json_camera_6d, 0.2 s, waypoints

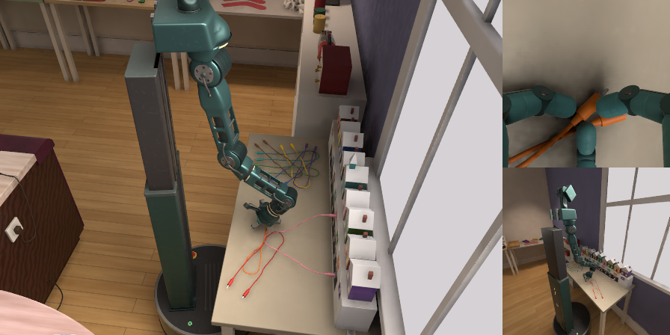R 49 211 1699, -15 24 96, 74 -61 27, 21, tips 0 -19 136, 16 9 136, -16 9 136. Base. Camera 1309, 2 -74 -67
{"arm": {"position": [0.049, 0.211, 1.699], "rotation": [-0.650, -0.754, 0.090, 0.745, -0.610, 0.272], "gripper": 0.021, "thumb": [0.000, -0.019, 0.136], "index": [0.016, 0.009, 0.136], "middle": [-0.016, 0.009, 0.136]}, "base": [0.000, 0.000, 0.000]}

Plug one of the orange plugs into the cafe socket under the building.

{"arm": {"position": [0.050, 0.213, 1.699], "rotation": [-0.665, -0.743, 0.077, 0.728, -0.623, 0.286], "gripper": 0.012, "thumb": [0.000, -0.014, 0.136], "index": [0.012, 0.007, 0.136], "middle": [-0.012, 0.007, 0.137]}, "base": [0.000, 0.000, 0.000]}
